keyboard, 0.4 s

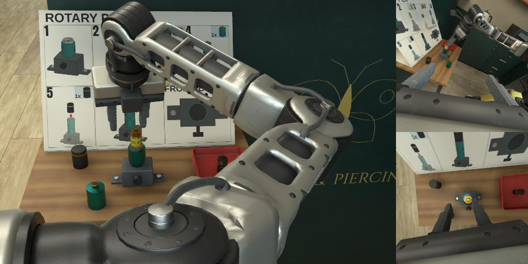R -108 389 651, -10 93 35, 96 0 28, 42. L -425 257 507, 92 34 17, 25 -19 -95, 110. Camera 533, 2 53 85, 100 -5 0

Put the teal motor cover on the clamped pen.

R> a23 f14 s27 k9 q12 l3 z3
